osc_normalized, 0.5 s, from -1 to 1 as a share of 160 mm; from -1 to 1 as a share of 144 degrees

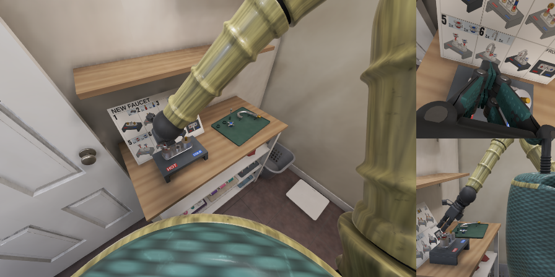R 544 222 184, 51 40 -76, 62 -78 0, 0. Base. Head 3 46. Camera 131 4 616, 70 4 -72, 5 -100 0

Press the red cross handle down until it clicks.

[0.003, 0.004, -0.057, 0.000, 0.000, 0.000, 1.00, 0.000, 0.000, 0.000, 0.000, 0.000]
